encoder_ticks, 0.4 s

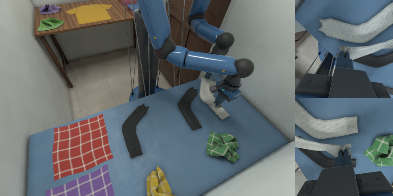R joints -27 16 84 0 -100 -56, 485 -7 860, 0 0 -100, 99 -12 0, 3. L joints -25 -13 117 0 -104 54, 328 101 859, 0 0 -100, 49 -87 0, 3. Torso joints 739. Base. Camera 612 -556 1444, -48 37 -79, 58 81 2
1737,2231,3002,2045,912,1414,3,1767,1903,3377,2049,864,2660,3,739,0,0,2048

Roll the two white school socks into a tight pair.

1703,2278,2904,2048,963,1473,0,1857,1894,3356,2046,891,2543,0,739,0,0,2048
